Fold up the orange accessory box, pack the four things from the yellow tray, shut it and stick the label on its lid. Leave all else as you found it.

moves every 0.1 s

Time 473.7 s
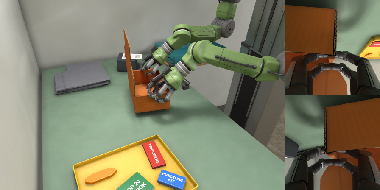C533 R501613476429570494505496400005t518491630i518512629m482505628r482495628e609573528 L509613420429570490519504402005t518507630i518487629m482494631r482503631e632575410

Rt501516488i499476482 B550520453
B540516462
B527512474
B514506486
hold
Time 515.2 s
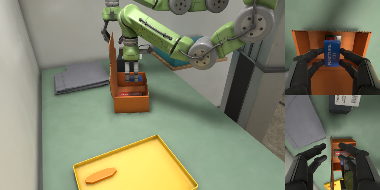C533 R472577487500600500600500504031t518476646i518524647m482524647r482476647e544538500 L492607453500600499506499400037t518525646i518471646m482472646r482525646e558567420

hold
hold
hold
hold
L500500499
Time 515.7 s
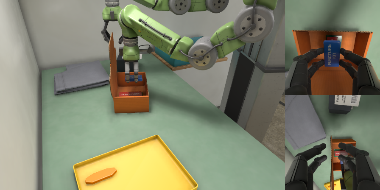C533 R472577487500600500600500504031t518476646i518524647m482524647r482476647e544538500 L492608453500600500506500400037t518525646i518471646m482472646r482525646e558567420

hold
hold
hold
L500513499
L499526500
L500531500
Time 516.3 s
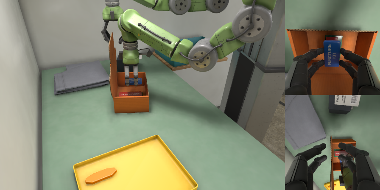C533 R472577487500600500600500504031t518476646i518524647m482524647r482476647e544538500 L492613453500600499506499400037t518525646i518471646m482472646r482525646e559569420

L500528500
L501524499
L501519499
L501515499
L501511500t500494498i500509498m500510498r500491498
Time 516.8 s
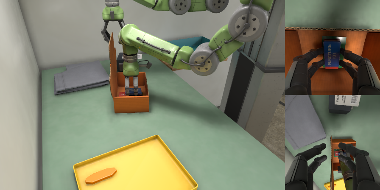C533 R472577487500600500600500504031t518476646i518524647m482524647r482476647e544538500 L491625452500600499506499400037t518525646i518471646m482472646r482525646e560572419

L501506500t500498499i500503499m500503499r500497499
Lt500501500i500499500m500499500r500501500
Lt500501500i500499500m500499500r500501500
Lt500502500i500498500m500498500r500502500
Lt500502500i500498500m500498500r500502500
Lt500506500i500495500m500495500r500506500
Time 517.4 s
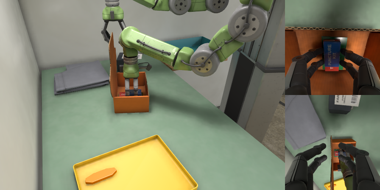C533 R472577487500600500600500504031t518476646i518524647m482524647r482476647e544538500 L491627453500600500506500400043t518528646i518469646m482470646r482528646e560573419

Lt500506500
Li500498500m500498500
hold
hold
Li500500501
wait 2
L501488500
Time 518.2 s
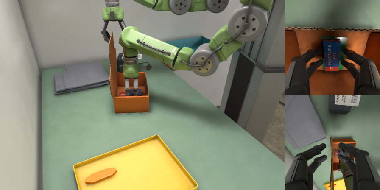C533 R472577487500600500600500504031t518476646i518524647m482524647r482476647e544538500 L491627453500600500506500400052t518533646i518465647m482466646r482533646e560573419

L501475500r500501501
L501465500
L503461497t500498500i500503499m500502500r500498500
L504459486500499499500i500504499m500503500r500496499
L506463473t500495499i500509498m500508499r500491498
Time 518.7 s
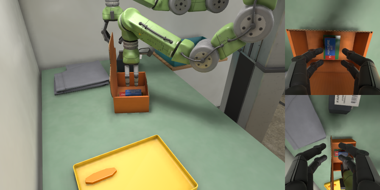C533 R472577487500600500600500504031t518476646i518524647m482524647r482476647e544538500 L492608449500600500506500400047t518532646i518469646m482468646r482531646e559569419

L508476458500498500500t500500501i500500501m500500501r500499500
L509490448500497500500t500497500i500504500m500504500r500496500
L509498443499497499500t500500501i500499501m500499501r500502501
L509500442499497499500
L509500443
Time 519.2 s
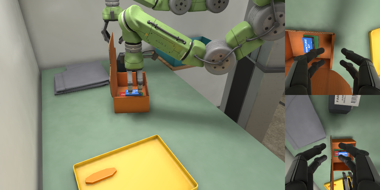C533 R472577487500600500600500504031t518476646i518524647m482524647r482476647e544538500 L496603422500600501511501401043t518530647i518471647m482470647r482529646e567567411

L508500443499498500500i500499500
L506501442499497500500
L503503442499497500500
L498505443499496500500
L494507443499495499500
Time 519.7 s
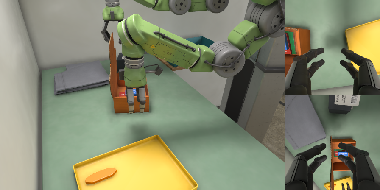C533 R472576487500600500600500504031t518476646i518524647m482524647r482476647e544538500 L497605393500600501517501401044t518530647i518470647m482470647r482530646e570566406

L490508444498494499500
L486510445498493500500
L483511447499493500500
L481511447499493500500
L480511448499493501500
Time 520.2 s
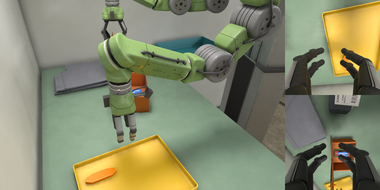C533 R472577487500600500600500504031t518476646i518524647m482524647r482476647e544538500 L489610365501600501528500404044t518530647i518470647m482470647r482530646e558566397

L480512448499493501500
L482511453499493501500
L485509460499494501500
L491505476
L497501491
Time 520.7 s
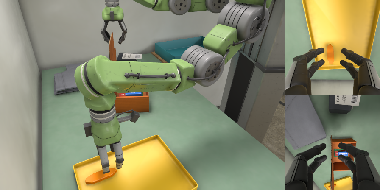C533 R472577487500600500600500504031t518476646i518524647m482524647r482476647e544538500 L481615346500600501537500407044t518530647i518470647m482470647r482530646e547563385

hold
hold
hold
hold
hold
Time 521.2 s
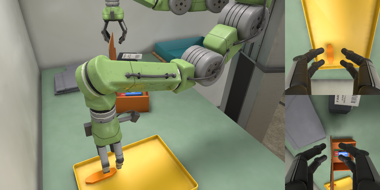C533 R472577487500600500600500504031t518476646i518524647m482524647r482476647e544538500 L481615346500600500537500407044t518530647i518470647m482470647r482530647e547563385

L501500501
Le499490500
L501499502
hold
hold
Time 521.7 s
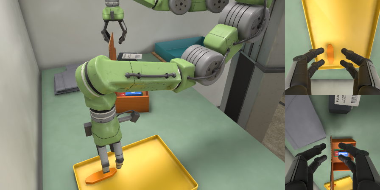C533 R472576487500600500600500504031t518476646i518524647m482524647r482476647e544538500 L481615346500600500537500407044t518530647i518470647m482470647r482530647e547562386

L492509500500497500500
L483519499500494500500
L483524499500495500500
Re499501500 L489523500500497500500e491494497
L496521501
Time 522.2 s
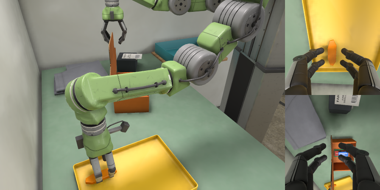C533 R471577487500600500600500504031t518476646i518524647m482524647r482476647e544538500 L475624346501600500542500409044t518530647i518470647m482470647r482530647e542561384

L500518501499499501500
L502516501
L501512501
L501507501
hold
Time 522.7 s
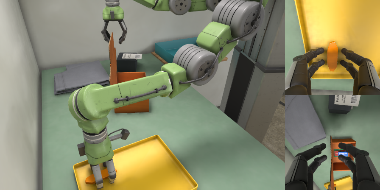C533 R472576487500600500600500504031t518476646i518524647m482524647r482476647e544538500 L475631346500600500543500410044t518530647i518470646m482471646r482530646e542561384

hold
Lt500496499i500502500m500502500r500497500
Lt500494499i500505500m500505500r500495500
Lt500495500
Lt500496500m500505500r500495500
Lt500496500i500504500m500505500r500495500
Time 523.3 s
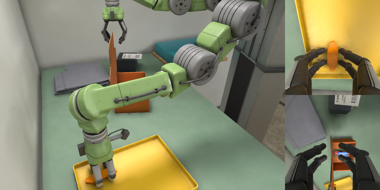C533 R472577487500600500600500504031t518476646i518524647m482524647r482476647e544538500 L475631346500600500543500410034t518524646i518474646m482475646r482526646e542561384

Lt500495500i500504500
Lt500496500i500504500m500504500r500495500
Lt500496500i500504500m500504500r500496500
Lt500495500i500504500m500504500r500496500
Lt500499500i500502500m500502500r500498500
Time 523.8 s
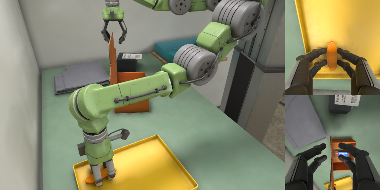C533 R472577487500600500600500504031t518476646i518524647m482524647r482476647e544538500 L475631346500600500543500410026t518519647i518477646m482478647r482521647e542561384

Lt500496498i500507498m500507498r500493498
Lt500493497i500513496m500513496r500488496
Lt500492496i500514495m500514495r500487495
Lt500492497i500513496m500513496
Lm500512496
Lr500488496
hold
L502500500
L502494500
L501487500
L501477501
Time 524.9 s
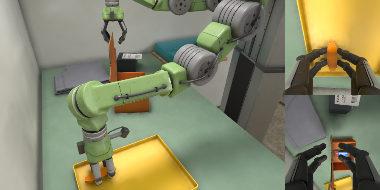C533 R472577487500600500600500504031t518476646i518524647m482524647r482476647e544538500 L475628346500600500543500410024t518518646i518478646m482480646r482520646e542561384

L502469502
L503459504
L505454510
L513462524500503500500
L521474537500507499500
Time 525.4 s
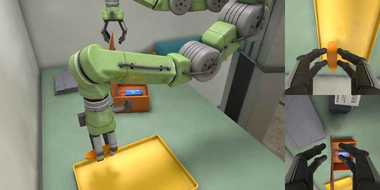C533 R472577487500600500600500504031t518476646i518524647m482524647r482476647e544538500 L478609352499600499541500409024t518518646i518478646m482480646r482520646e545560387

L526486547501509499500
L527492550501508499500
L528497550501508499500
L527497550500508499500
L525498552500508499500
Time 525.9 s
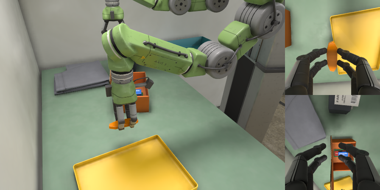C533 R472577487500600500600500504031t518476646i518524647m482524647r482476647e544538500 L491606377499600499527499404024t518518646i518478646m482480646r482520646e561564400

L522498553501508499500
L517499554501508499500
L513500555501507500500
L508501556501506500500
L504501557501504499500
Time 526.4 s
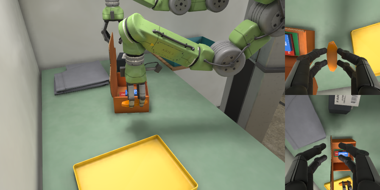C533 R472577487500600500600500505031t518476646i518524647m482524647r482476647e544538500 L498605405500600499515499401024t518518646i518478646m482480646r482520646e572566407

L499501557501503499500
L495502557501503500500
L493503556501504500500
L493503555501504500500
L493503555501503500500
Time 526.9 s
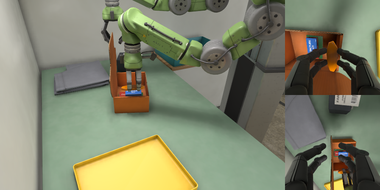C533 R472577487500600500600500504031t518476646i518524647m482524647r482476647e544538500 L495607434500600499509499400024t518518646i518478646m482480646r482520646e566567412

L494502554501503500500
L494501548501503500500
L495501538
L498501522501501501500
hold
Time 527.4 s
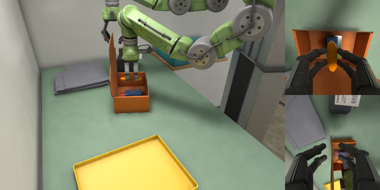C533 R472577487500600500600500504031t518476646i518524647m482524647r482476647e544538500 L492608453500600499506499400024t518518646i518478646m482480646r482520646e558567420

L501499500
hold
hold
hold
hold
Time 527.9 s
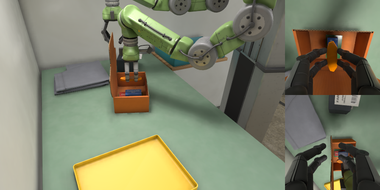C533 R472577487500600500600500504031t518476646i518524647m482524647r482476647e544538500 L492608453500600500506500400024t518518646i518478646m482480646r482520646e558567420

L501499499
hold
hold
hold
L500514499
L499528499
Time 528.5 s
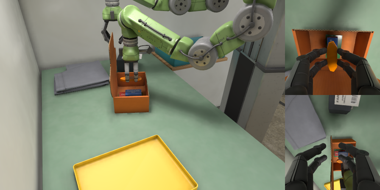C533 R472577487500600500600500504031t518476646i518524647m482524647r482476647e544538500 L492608453500600500506500400024t518518646i518478646m482480646r482520646e559568420

L500532499
L501527500
L501520500
L501514500t500494498i500509497m500509497r500491497
L501507499t500498499i500503499m500503499r500497499
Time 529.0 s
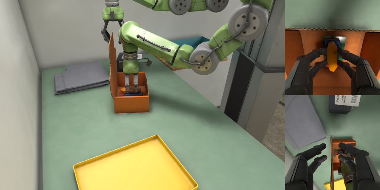C533 R472577487500600500600500504031t518476646i518524647m482524647r482476647e544538500 L491623453500600500506500400024t518518646i518478646m482479646r482520646e560571419

Lt500501500i500499500m500499500r500501500
Lt500501500i500499500m500499500r500501500
Lt500502500i500498500m500498500r500502500
L501500500t500502500i500498500m500498500r500502500
Lt500506500i500494500m500494500r500505500
Lt500506500i500493500m500493500
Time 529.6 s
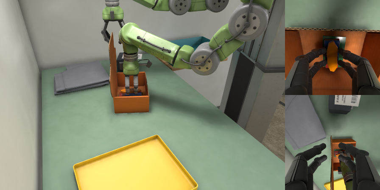C533 R472577487500600500600500504031t518476646i518524647m482524647r482476647e544538500 L491623453500600500506500400031t518522646i518475646m482477646r482524646e560572419

Li500494501m500493501
Li500499501m500498501
Li500502501m500501501
hold
Lm500501500
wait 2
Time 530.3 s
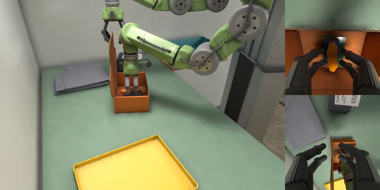C533 R472577487500600500600500504031t518476646i518524647m482524647r482476647e544538500 L491623453500600500506500400038t518527646i518472647m482472647r482527646e560572419

L501488500
L501476500
L501466499
L503463498500501499500t500498501i500503500m500503500r500498501
L504464494500505499500t500496501i500506500m500505500r500496501
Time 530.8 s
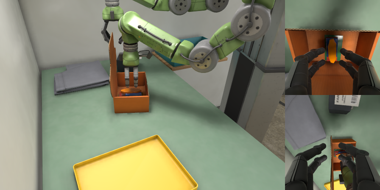C533 R472577487500600500600500504031t518476646i518524647m482524647r482476647e544538500 L492611452500600500505500400037t518526646i518473647m482473647r482527646e559569420

L504469490500509500500t500496500m500505500r500495500
L504476487499514500500i500504499m500504499r500496499
L505482485499517500500t500494498i500509497m500509497r500491497
L505486483500519499500t500498499i500503499m500502499r500497499
L505487483500519499500t500496499i500506499m500506499r500494499
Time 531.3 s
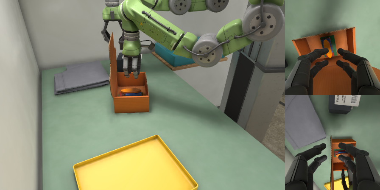C533 R472577487500600500600500504031t518476646i518524647m482524647r482476647e544538500 L494599446500600500480500402021t518520645i518483645m482482645r482518645e561563417

L505487483499519500500t500502502i500496502m500497502r500503502
L505487482499520500500t500502501
L505488482500520500500t500502501r500504501
L505487482500519500500i500498500
L505487483500519500500
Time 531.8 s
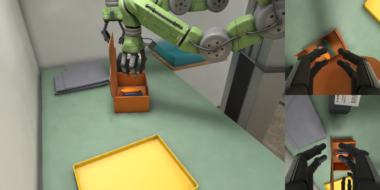C533 R472577487500600500600500504031t518476646i518524647m482524647r482476647e544538500 L496593436500600500448500415026t518521647i518479647m482479647r482521647e565557414

L505487483500519500500
L505488482499519500500
L505487482499519500500
L505487483500519500500
L504488483500519500500
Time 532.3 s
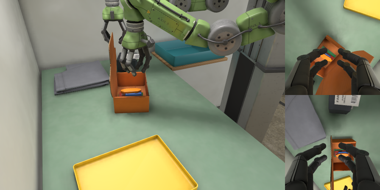C533 R472577487500600500600500504031t518476646i518524647m482524647r482476647e544538500 L498586427500600500422500438027t518521647i518479647m482479647r482521647e569550411

L502489483499519500500
L500490484499519500500
L498492485501518500500
L494493485503517501500
L490494485508513502500
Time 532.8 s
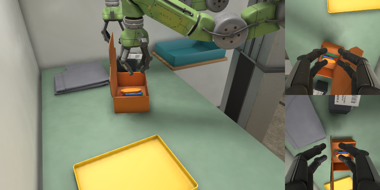C533 R472577487500600500600500504031t518476646i518524647m482524647r482476647e544538500 L497581419499600502406500467027t518521647i518479647m482479647r482521647e570544409

L486496484514510503500
L481498484517508503500
L478500486517508503500
L475501487517508504500
L475502487517508504500
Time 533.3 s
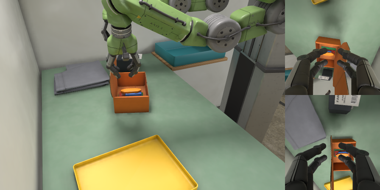C533 R472577487500600500600500504031t518476646i518524647m482524647r482476647e544538500 L486581412497595530401502483027t518521647i518479647m482479647r482521647e561545404

L474502487516508504500
L476502488515508504500
L485500492510505503500
hold
hold
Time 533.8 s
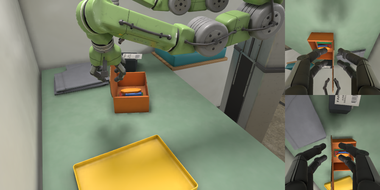C533 R471577487500600500600500504031t518476646i518524647m482524647r482476647e544538500 L476581408497586550400500495027t518521647i518479647m482479647r482521647e550545398

hold
hold
L501500501
L501500501
hold
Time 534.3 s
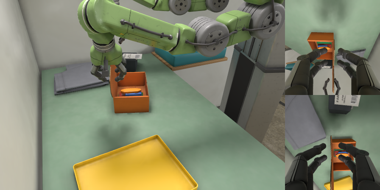C533 R472577487500600500600500504031t518476646i518524647m482524647r482476647e544538500 L477581408497587550400500494027t518521647i518479647m482479647r482521647e551546398

hold
hold
R500513501500499500500t500502500i500497500m500497500r500503500 L499511508t500497500i500503500m500502500r500497500
R498526502500498500500t500507500i500492500m500492500r500508500e499513501 L496522514500500499500t500495498i500506498m500507498r500494498e498509502
R498530502t500508500m500492500e500507501 L497526516t500498500i500502500m500503500r500498500e499514505
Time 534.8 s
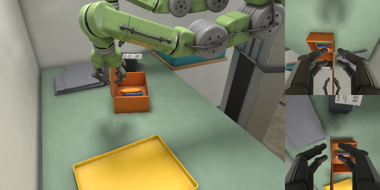C533 R471582487500600500600499506026t518479646i518521647m482521647r482479647e544541500 L476586411498587550400501494021t518519646i518481646m482481646r482519646e550548399

R499526501t500505498i500491497m500491497r500509497 L498522513t500496500i500504500m500505500r500496500
R501522500t500501500i500498500m500498500r500502500 L501519511r500497501
R502517500t500503501i500497501m500497501r500503501 L501514509t500496500i500504500m500504500r500496500
R502510500t500502501i500498501r500502501 L502508506t500497499i500504499m500505499r500496499
Ri500499500m500499500r500501500 Lt500489496i500516494m500517493r500484493
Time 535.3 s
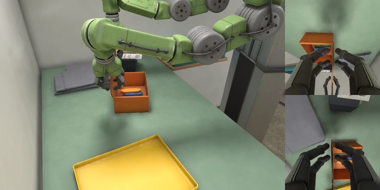C533 R471593487501600500600499506012t518486646i518514647m482514647r482486647e545545500 L475595416498587550400501494012t518514646i518486646m482487646r482514646e551553401

Rt500509496i500486494m500486494r500514494 Lt500499500i500501500m500502500r500498500
Rt500502500i500497500m500497500r500503500 Lt500495498i500507497m500507497r500492497
Rt500502501i500497501m500498501r500503501 Lt500489495i500515493m500517491r500483492
Rt500499501i500499500m500499500r500502500 L501500500t500482491i500525486m500526485r500474485
Rt500509496i500486493m500485493r500515493 Li500522487
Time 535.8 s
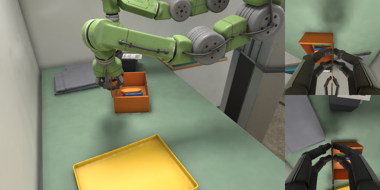C533 R471593487500600500600500506002t518490646i518508646m482508646r482491646e545545500 L475595416498587550400501494000t518507644i518494643m482494644r482507644e551553401

Rt500517491i500475485m500475485r500525485 Lt500485492
Rt500517490i500474484m500474484r500528483
Ri500476485r500527483
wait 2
R504499501500508500500r500526484 L504499501500492500500
R507499500500515500500 L507499501500484500500
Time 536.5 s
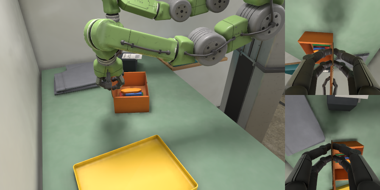C533 R471593487500600500600500499000t518492644i518505644m482506644r482493645e546546500 L476595416494587549401501487000t518507644i518494643m482494644r482507644e553554401

R509499500500519500500 L510499502500481501500
R509498499500519500500 L510499502500481501500
R508499499500519500500 L509499503500481500500
R507499498500519500500 L507499503500481500500
R507500498500519500500 L507500504500481500500
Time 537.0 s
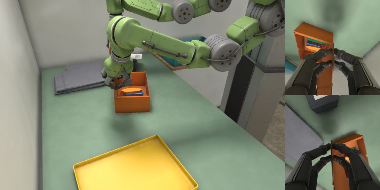C533 R475593487500600500595500469000t518492644i518505644m482506644r482493645e548548501 L479595417479587545410500457000t518507644i518494643m482494644r482507644e566560404

R507499497500519500500 L507500504501481500500
R508499497500519500500 L508499505501481500500
R508499496500519500500 L508499505500481500500
R507499496500520500500 L507500506500481500500
R506500495500519500500 L506500506500481500500
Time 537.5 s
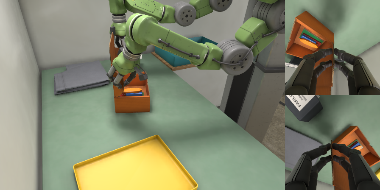C533 R478593485500600500576500435000t518492644i518505644m482506644r482493645e551551500 L482595419463587534432499427000t518507644i518494643m482494644r482507644e577565407

R506499495500519500500 L506500506501480500500
R506499495500519500500 L505499507501480500500
R505499494499519500500 L505499507500481500500
R505499494500519500500 L505500507500481500500
R505499494500519500500e503499499 L504500508500481500500
